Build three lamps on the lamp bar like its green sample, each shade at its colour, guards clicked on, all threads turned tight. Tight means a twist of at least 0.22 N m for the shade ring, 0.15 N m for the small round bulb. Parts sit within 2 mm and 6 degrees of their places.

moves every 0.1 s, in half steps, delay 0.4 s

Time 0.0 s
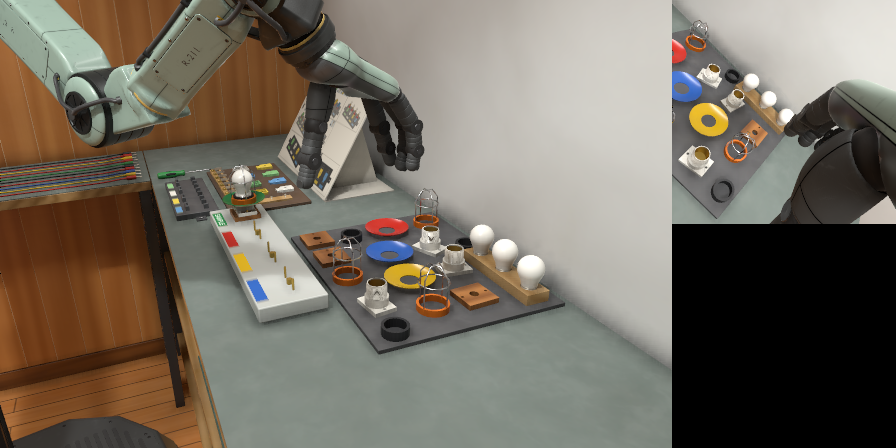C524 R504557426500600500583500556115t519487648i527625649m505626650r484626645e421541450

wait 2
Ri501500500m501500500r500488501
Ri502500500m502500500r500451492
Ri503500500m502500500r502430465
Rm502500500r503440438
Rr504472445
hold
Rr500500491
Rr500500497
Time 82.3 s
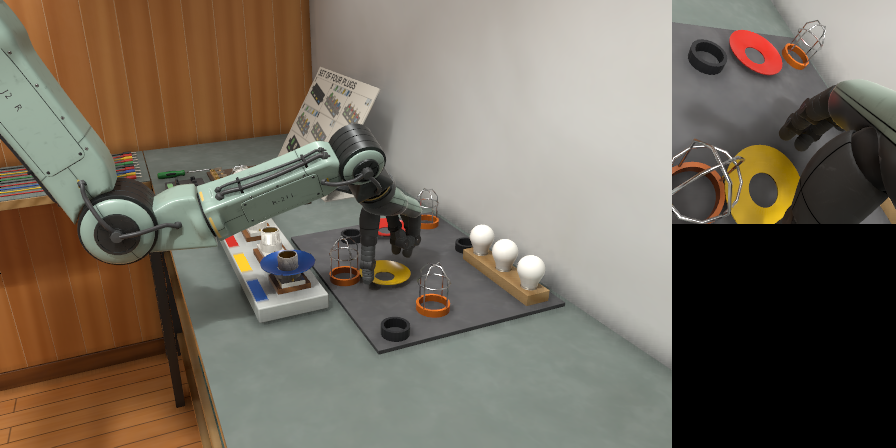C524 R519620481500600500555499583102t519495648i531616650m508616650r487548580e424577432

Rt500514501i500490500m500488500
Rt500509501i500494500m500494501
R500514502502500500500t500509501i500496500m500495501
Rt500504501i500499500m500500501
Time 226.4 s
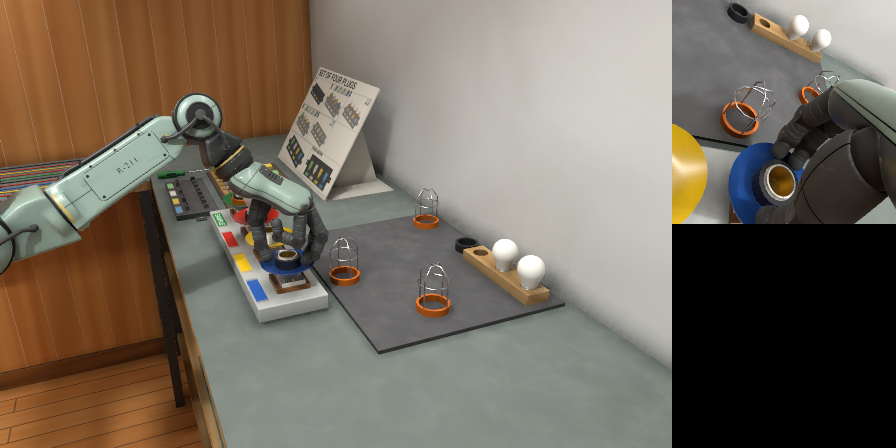C524 R477607467500600499600500510048t519522649i531589650m508589650r487549578e378576419

R502500498502440500500
R502500498500440500500
R502500498500438500500
R500500500500434500500
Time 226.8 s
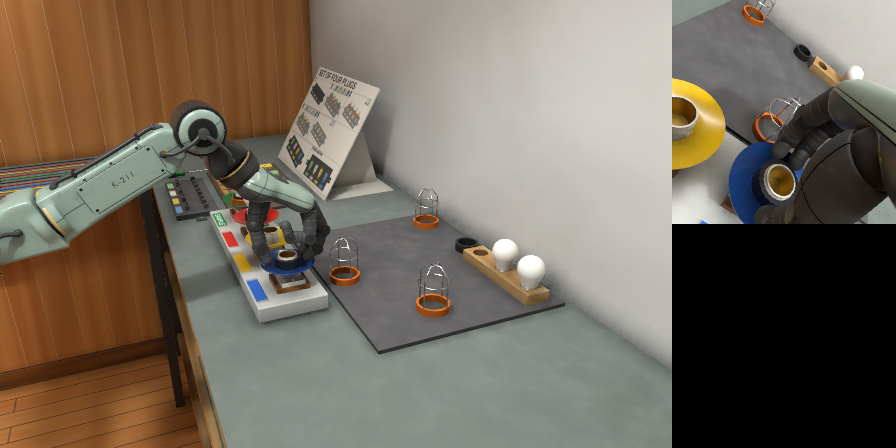C524 R477607467500600500588500547048t520522649i531589650m508589650r487548579e376576420

R500500500500428500500
R502500498500426502500t500503500i500497500m500497500
R502502498500426502500t500505500i500494500m500495500
R502502500500434502500m500495500
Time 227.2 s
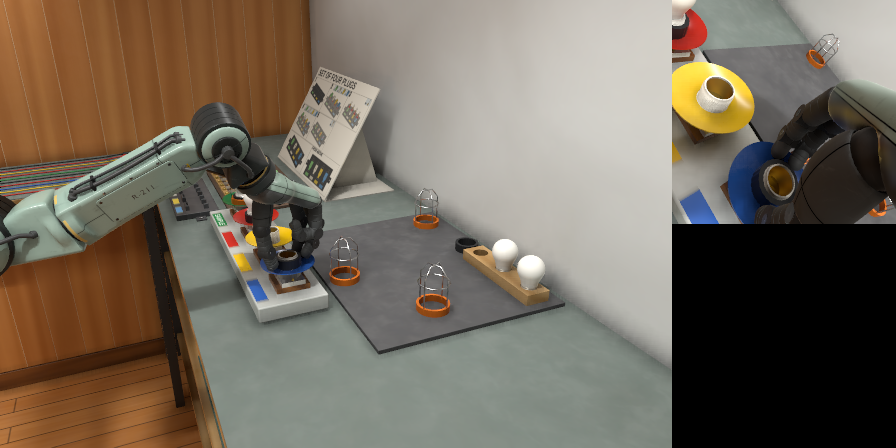C524 R477607467501600500556500583048t520522649i531589650m508589650r487549580e384577423

R500502500498454502500t500504500i500496500m500496500
R500500500498480502500t500501500i499498500m500499500
R500500500500506502500t500505499i499496499m500498499r500500499
R498502500500530502500t500510498i499494498m500496498r500500496
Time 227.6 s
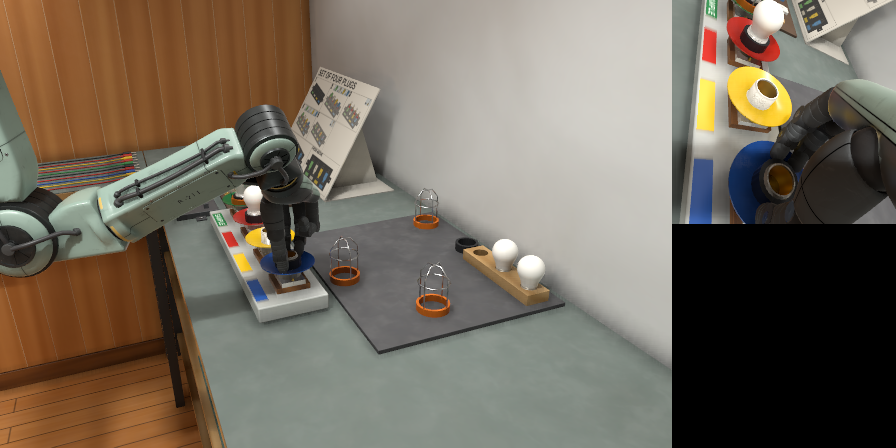C524 R477607467501600501505499600040t520526649i531585650m508585650r487549580e399575425

R498502500500558500500t501512497i499494498m500495498
R498500500500578500500t502512498i499493499m500494499r500500496
R498500500500580500500m500495499r500500497
R498500500500574498500r500500497
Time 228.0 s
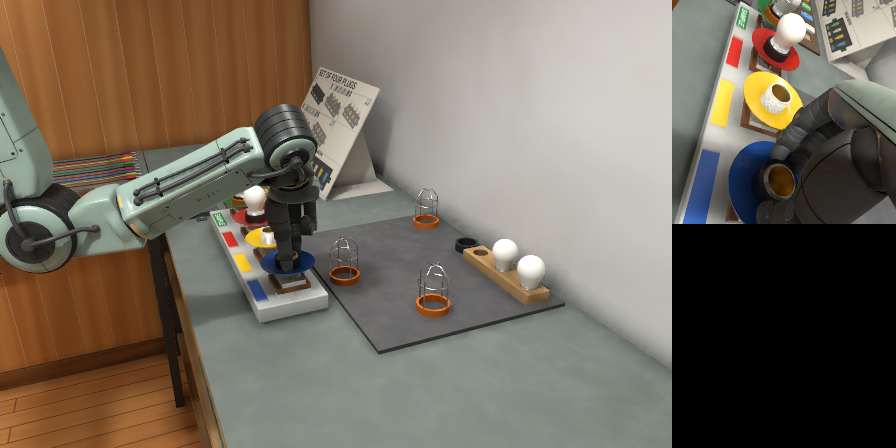C524 R477608467500600500512500599037t519527648i531584650m508583649r487549577e399575425

R498500500500568498500r500501497
R498500502500564498500
R500500502500562498500t502511498r500501497
R500500502500560500500t502510498r500501497
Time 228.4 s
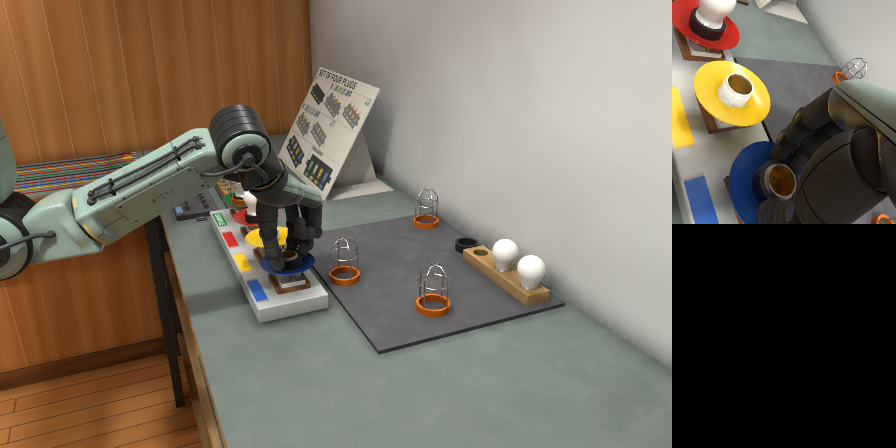C524 R477607467500600500559500581036t519528648i531583650m508583649r487549574e384577422

R498500502500558500500i499494499m500496499r500501497
R500500502500558498500t502509499r500501498
R500500500500558498500r500501498
R500500500498558500500i499495499
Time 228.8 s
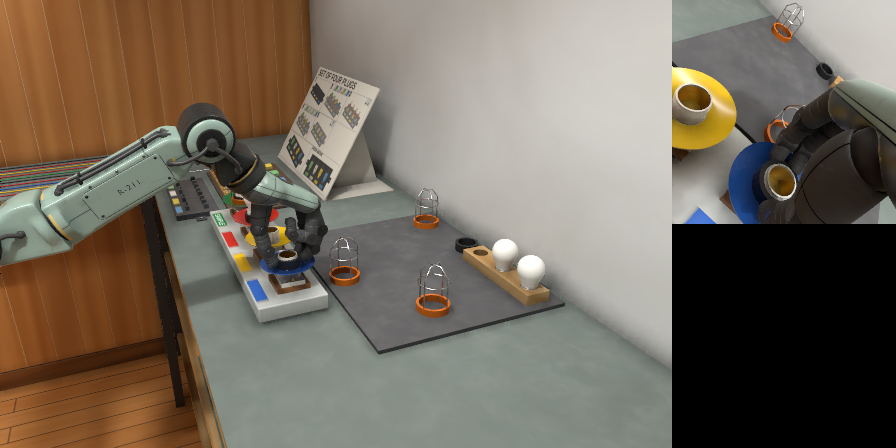C524 R477607467500600500589500545036t519528648i531583650m508583649r487550570e376576420

R500500502498560500500t502508498m500497499
R500502502500566500500t501507499i500496499
R500502502500570502500t501506499m500498500
R500500502500570502500t501504500i500497500m500499500
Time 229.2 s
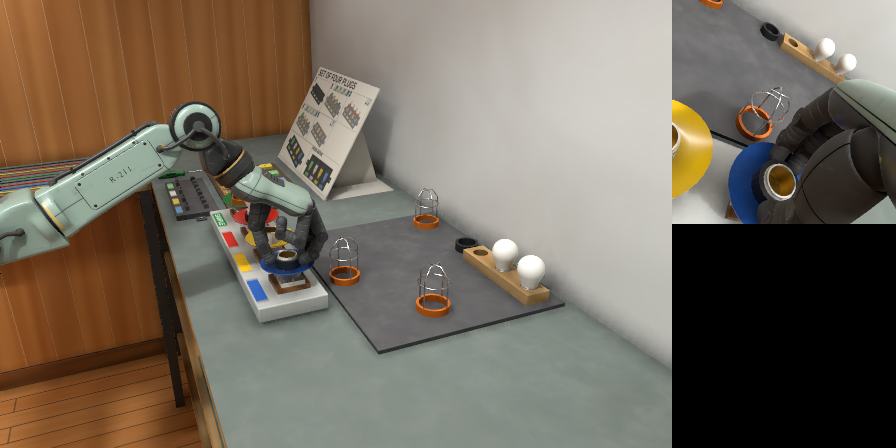C524 R477607467500600500600500502036t519528649i531583650m508583650r487551567e377576418

R500498502498572502500t500501500i499499500
R500498502498556502500t501500500i499500500m500500499
R502498502498496502500t501499500i499501500m500501500
R500496500500440502500t501499500i500501500
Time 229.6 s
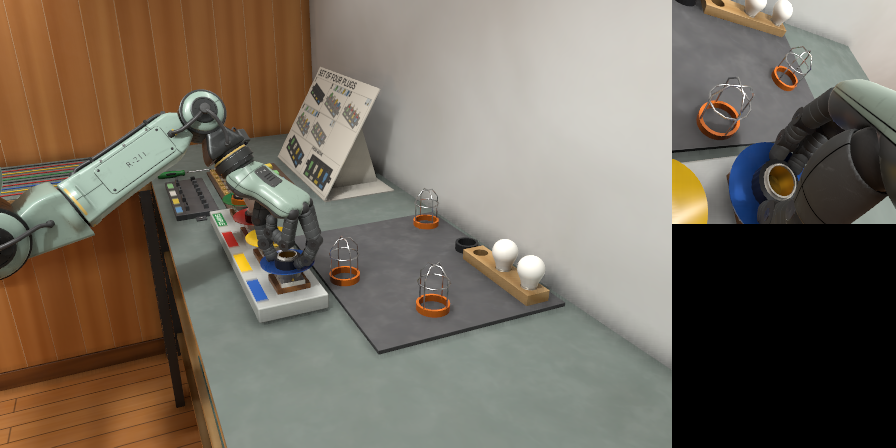C524 R477608467501600501588500452037t519527649i531584650m508583650r487551567e386577424

R498496498500422500500t500499500i500502500m500501500
R498498498500426498500t500496500i500504500m500503500
R500500500500432498500t500496500i500505500m500505500r500498505
R500500500500434500500t500497500r500498506
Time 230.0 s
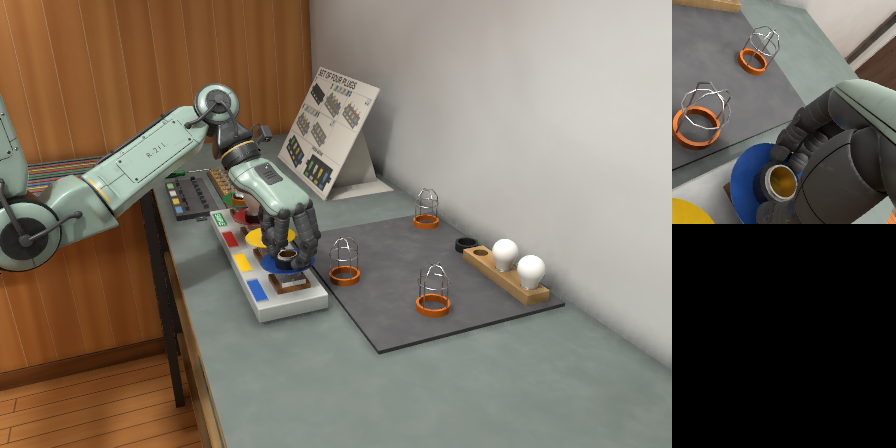C524 R477607467500600500587500451040t520526649i531585651m508585650r487551567e387577425

R500500500502436500500t500499500m500502500r500499506
R500500498502440498500t500501500r500499507
R500498498502440498500r500499506
R500500500500440500500r500499505
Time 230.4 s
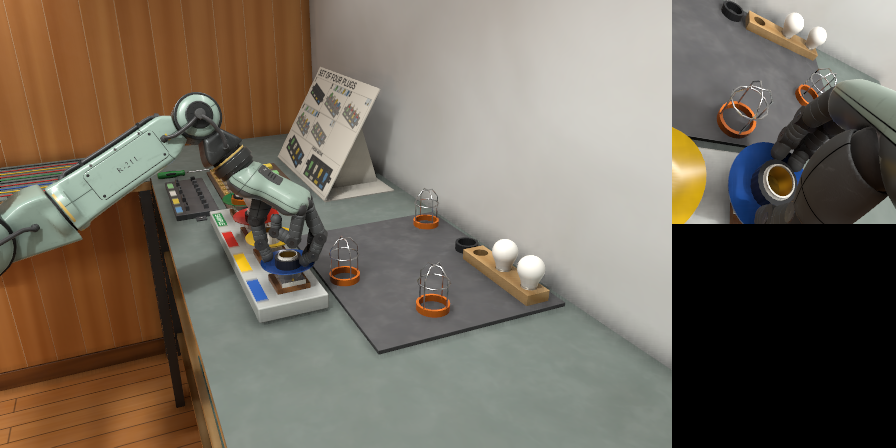C524 R477607467499600499600501507049t519522649i531590651m508590650r487549572e378576419

R502500500500440500500
R502500498502440500500
R502500498502440500500
R500500498500434500500
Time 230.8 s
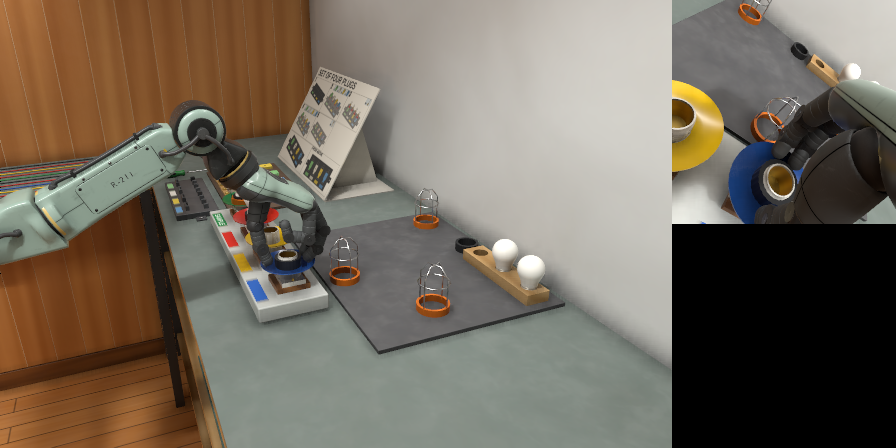C524 R477607467500600499586500551048t520523649i531590651m508590650r487548579e376576420

R500500500500428500500
R502500500500426502500t500502500i500496500m500498500
R502502500500426502500t500505500i500493500m500495500
R502502498500432502500t500505500m500495500
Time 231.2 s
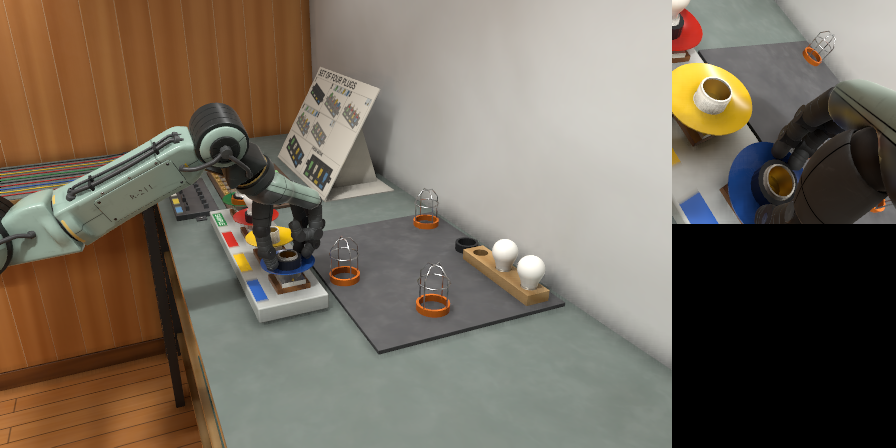C524 R477607467501600500558500582048t520523649i531590651m508590650r487548579e383577422

R500502498498450502500t500505500i500496499m500495500
R500500500498474502500t500503499i500496499m500499499
R500500500500500502500t500508498i499494498m500498498r500501497
R500502500500524502500m500498499r500500496
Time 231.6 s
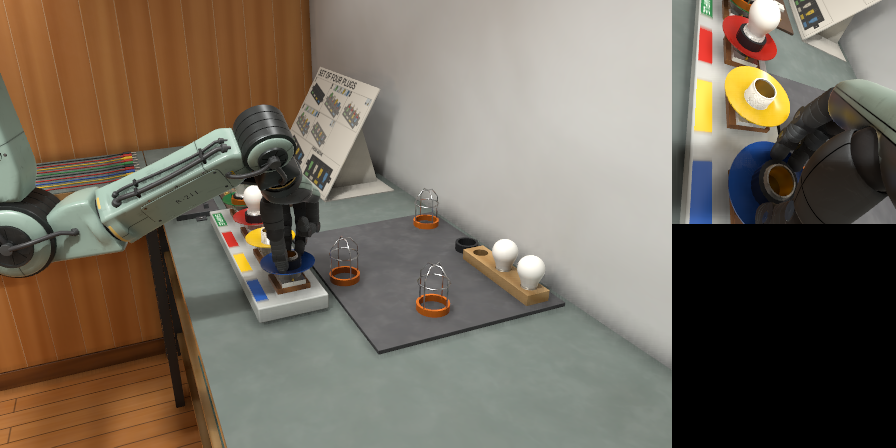C524 R477607467501600500502499600039t520527649i531585651m508585650r487548579e399576424

R498500500500554500500i499495499
R498500500500576500500t501509498i499494499m500497499r500500497
R498500500500580500500m500496499r500500497
R500500502500574498500t502511498i499493499r500500497
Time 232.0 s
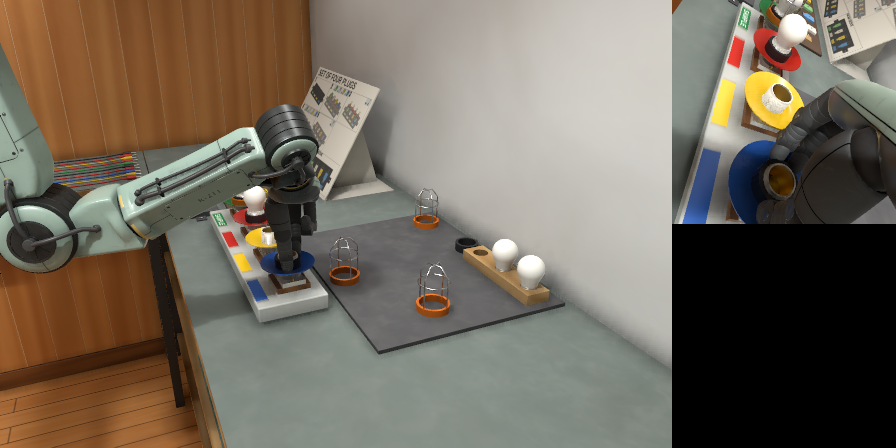C524 R477608467500600500509500600037t519528648i531584650m508584649r487549576e400575425

R500500502500570498500t503512498m500495499r500501497
R500500500500566498500m500496499r500501497
R500500500500562498500r500501497
R500500502500560498500
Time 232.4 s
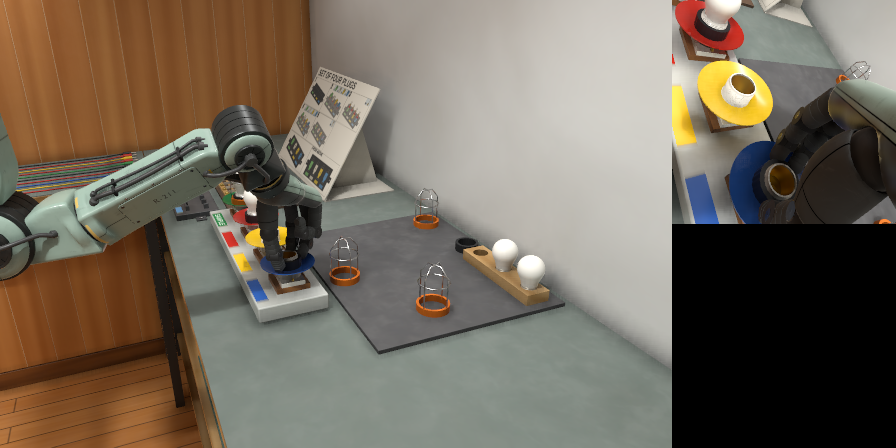C524 R477608467499600500562500579036t519528648i531583650m508584649r487549573e385577423

R500500502500558498500r500501498
R500500502500558500500
R500500502500558500500
R500500502498558500500r500501499
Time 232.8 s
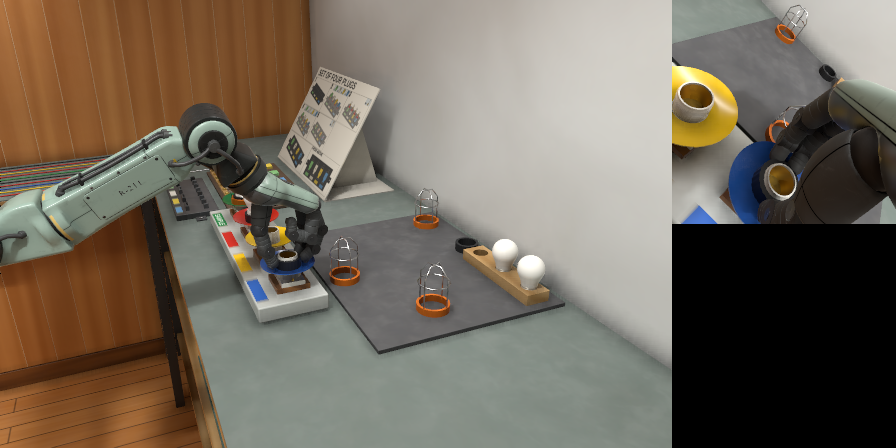C524 R477608467500600500591500542036t519528648i531583650m508583649r487550569e376576420

R500500502498560500500
R500500502500564500500
R500500502500568500500
R502500502500572502500t502509499i499495499m500497500
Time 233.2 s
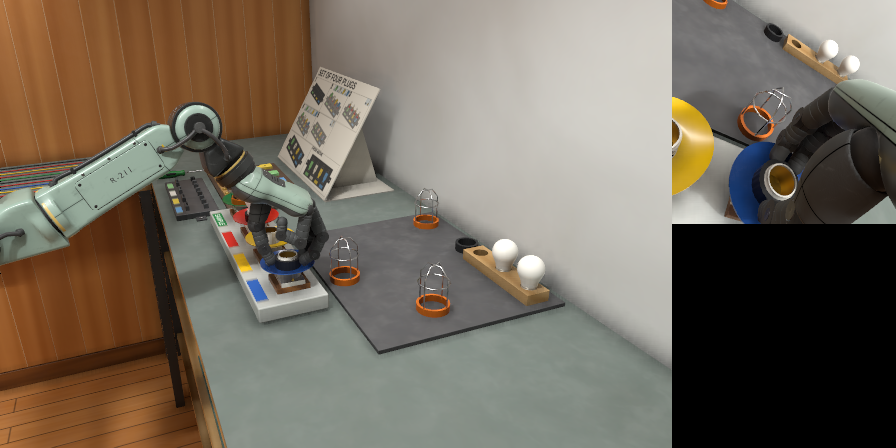C524 R477608467500600500600500504036t519528648i531583650m508583649r487551568e377576418

R502498502498574502500t501503500i500498500m500499500
R502496502498568502500t500499500i500501500m500501500
R500498502498538502500
R500498502498508502500i500501500
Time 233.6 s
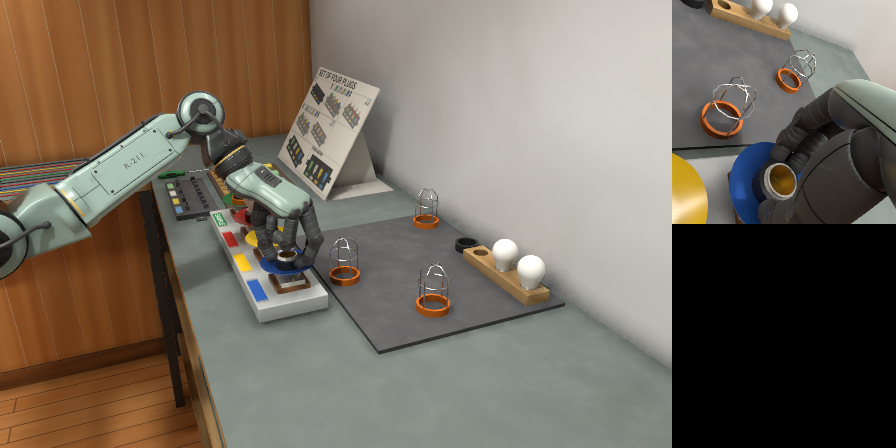C524 R477608467501600501586500449037t519528649i531583650m508584649r487551568e385577423

Rt501499500i500501500m500501500
R500498500500498500500t501497500i500503500m500503500
R500500500t500496500i500504500m500504500
Rt500497500i500504500r500499502
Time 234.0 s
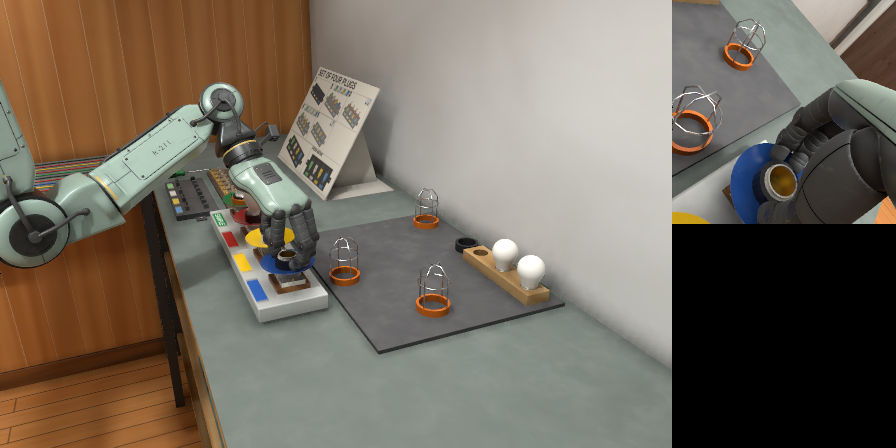C524 R477607467500600500572499430040t519526649i531585650m508585650r487551568e392576430

R500500500500494500500r500499506
R500500498500464502500r500497507
R500498498500432502500r500499506
R498498498500422500500r500499503
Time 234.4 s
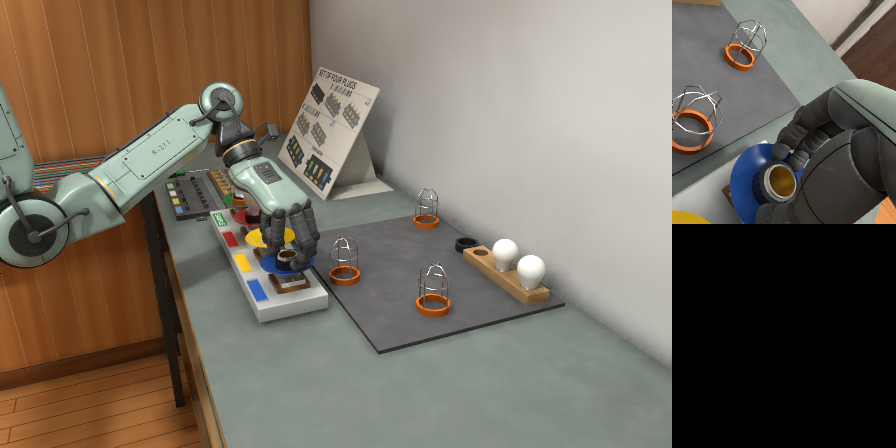C524 R477607467501600500573499431047t519523649i531589650m508589650r487551569e392576430

R498500498502428498500r500500502
R498500500502432498500r500499503
R500500500502434498500
R500500500502438498500r500500503
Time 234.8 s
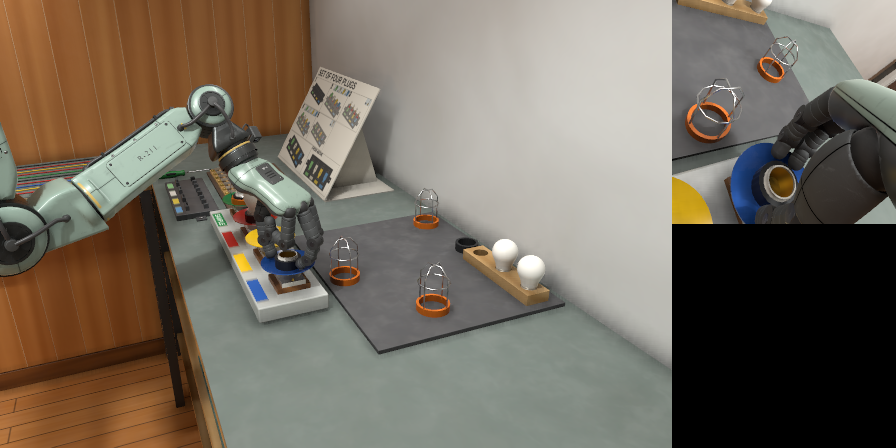C524 R477607467499600499594500465048t519523649i531590650m508589650r487549576e384577423

R500500498500442498500
R500498498500442498500
R500500498502440500500
R502500498502440500500
